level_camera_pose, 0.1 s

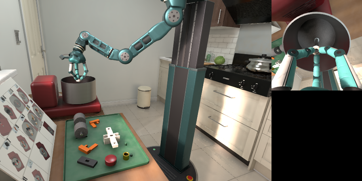R -338 241 944, 1 100 0, 52 0 85, 16, tips 0 -15 150, 14 8 150, -15 8 150. Base. Camera 445, 1 31 95, 100 -4 0
R415560486501600500552500585016t500500500i500500500m500500500 B500500500

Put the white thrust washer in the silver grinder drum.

R416562486500600499552501585000t500509495i487492492m514492492
